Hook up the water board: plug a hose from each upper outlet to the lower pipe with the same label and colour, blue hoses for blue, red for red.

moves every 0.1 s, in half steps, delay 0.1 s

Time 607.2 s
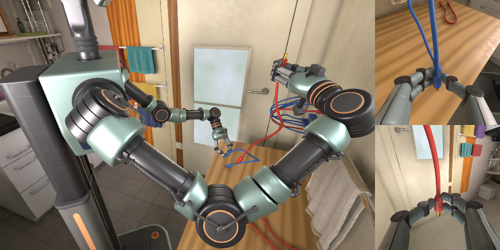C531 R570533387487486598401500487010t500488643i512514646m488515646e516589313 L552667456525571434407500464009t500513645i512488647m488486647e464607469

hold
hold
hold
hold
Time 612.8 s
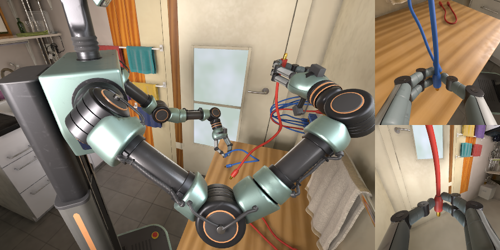C531 R570533387487486598401500487010t500488643i512514646m488515646e516589313 L552667456525571434407500464009t500513645i512488647m488486647e464607469

hold
hold
hold
hold
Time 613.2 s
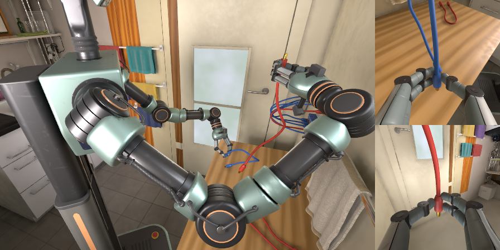C531 R570533387487486598401500487010t500488643i512514646m488515646e516589313 L552667456525571434407500464009t500513645i512488647m488486647e464607469

hold
hold
hold
hold
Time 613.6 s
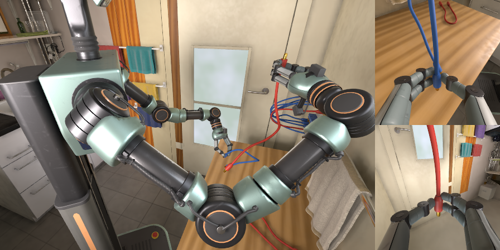C531 R570533387487486598401500487010t500488643i512514646m488515646e516589313 L552667456525571434407500464009t500513645i512488647m488486647e464607469

hold
hold
hold
hold
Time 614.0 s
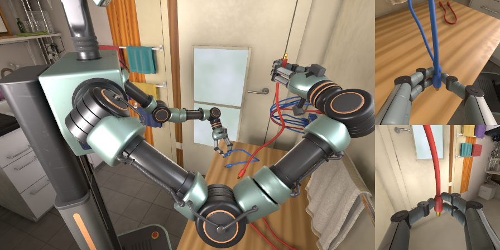C531 R570533387487486598401500487010t500488643i512514646m488515646e516589313 L552667456525571434407500464009t500513645i512488647m488486647e464607469

hold
hold
hold
hold
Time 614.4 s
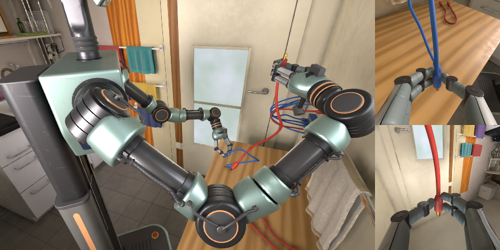C531 R570533387487486598401500487010t500488643i512514646m488515646e516589313 L552667456525571434407500464009t500513645i512488647m488486647e464607469

hold
hold
hold
hold
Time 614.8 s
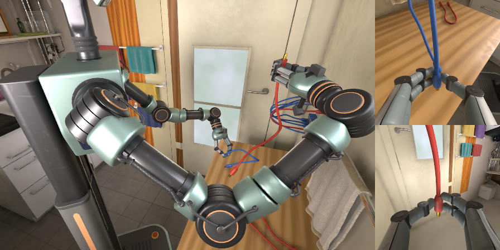C531 R570533387487486598401500487010t500488643i512514646m488515646e516589313 L552667456525571434407500464009t500513645i512488647m488486647e464607469

hold
hold
hold
hold
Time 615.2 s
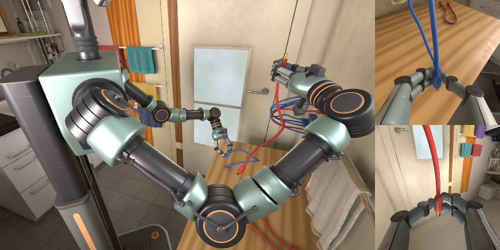C531 R570533387487486598401500487010t500488643i512514646m488515646e516589313 L552667456525571434407500464009t500513645i512488647m488486647e464607469

hold
hold
hold
hold
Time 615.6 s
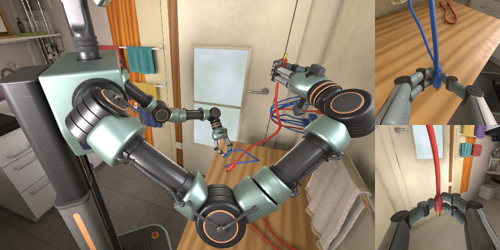C531 R570533387487486598401500487010t500488643i512514646m488515646e516589313 L552667456525571434407500464009t500513645i512488647m488486647e464607469

hold
hold
hold
hold
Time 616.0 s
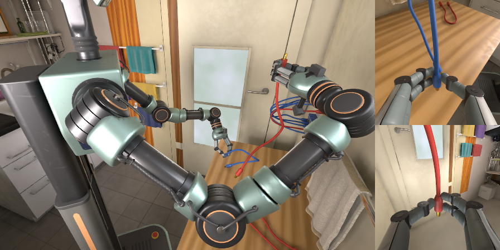C531 R570533387487486598401500487010t500488643i512514646m488515646e516589313 L552667456525571434407500464009t500513645i512488647m488486647e464607469

hold
hold
hold
hold
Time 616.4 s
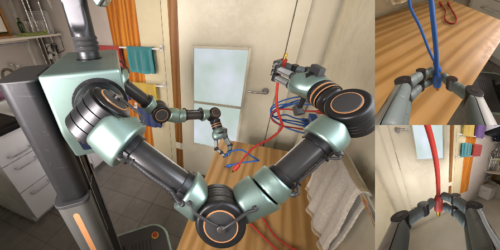C531 R570533387487486598401500487010t500488643i512514646m488515646e516589313 L552667456525571434407500464009t500513645i512488647m488486647e464607469

hold
hold
hold
hold
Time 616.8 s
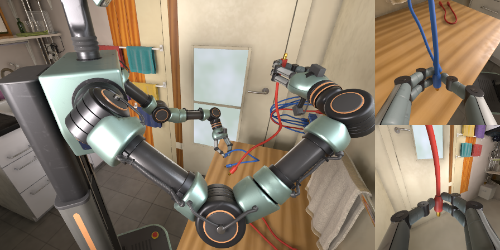C531 R570533387487486598401500487010t500488643i512514646m488515646e516589313 L552667456525571434407500464009t500513645i512488647m488486647e464607469

hold
hold
hold
hold
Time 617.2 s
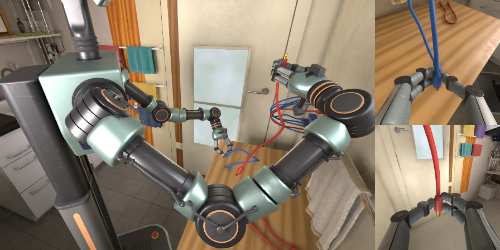C531 R570533387487486598401500487010t500488643i512514646m488515646e516589313 L552667456525571434407500464009t500513645i512488647m488486647e464607469

hold
hold
hold
hold
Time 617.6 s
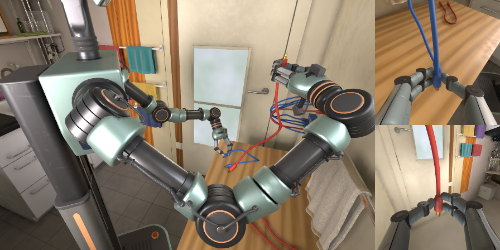C531 R570533387487486598401500487010t500488643i512514646m488515646e516589313 L552667456525571434407500464009t500513645i512488647m488486647e464607469

hold
hold
hold
hold
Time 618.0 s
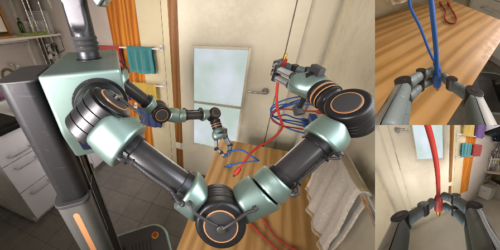C531 R570533387487486598401500487010t500488643i512514646m488515646e516589313 L552667456525571434407500464009t500513645i512488647m488486647e464607469

hold
hold
hold
hold
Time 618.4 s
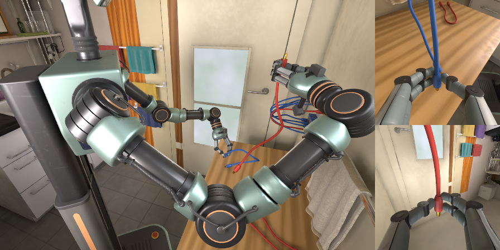C531 R570533387487486598401500487010t500488643i512514646m488515646e516589313 L552667456525571434407500464009t500513645i512488647m488486647e464607469

hold
hold
hold
hold
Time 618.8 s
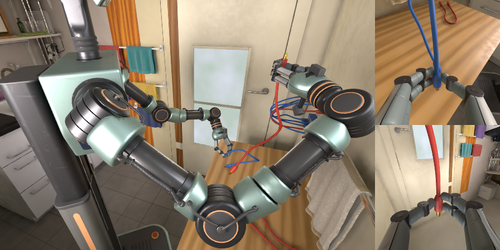C531 R570533387487486598401500487010t500488643i512514646m488515646e516589313 L552667456525571434407500464009t500513645i512488647m488486647e464607469

hold
hold
hold
hold
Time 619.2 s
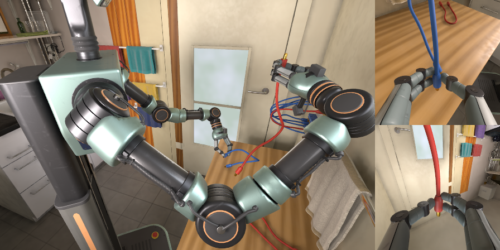C531 R570533387487486598401500487010t500488643i512514646m488515646e516589313 L552667456525571434407500464009t500513645i512488647m488486647e464607469

hold
hold
hold
hold
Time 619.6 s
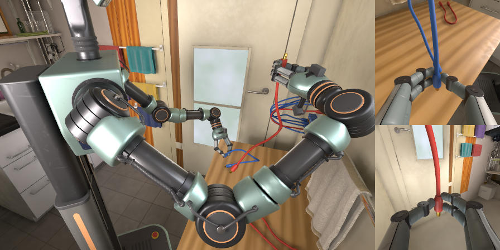C531 R570533387487486598401500487010t500488643i512514646m488515646e516589313 L552667456525571434407500464009t500513645i512488647m488486647e464607469

hold
hold
hold
hold
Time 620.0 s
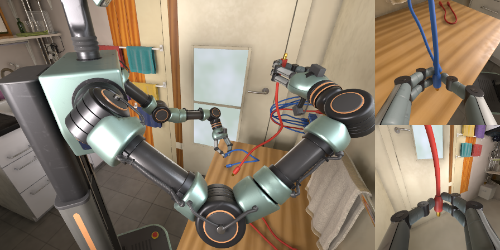C531 R570533387487486598401500487010t500488643i512514646m488515646e516589313 L552667456525571434407500464009t500513645i512488647m488486647e464607469

hold
hold
hold
hold
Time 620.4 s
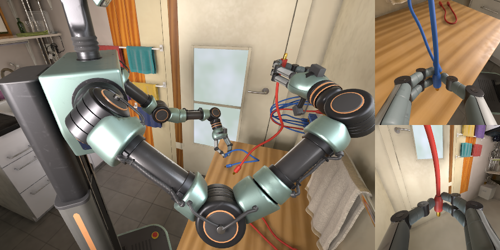C531 R570533387487486598401500487010t500488643i512514646m488515646e516589313 L552667456525571434407500464009t500513645i512488647m488486647e464607469

hold
hold
hold
hold
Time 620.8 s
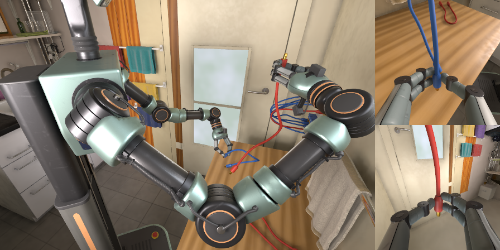C531 R570533387487486598401500487010t500488643i512514646m488515646e516589313 L552667456525571434407500464009t500513645i512488647m488486647e464607469

hold
hold
L496500500505500501500
L494504501509502504500
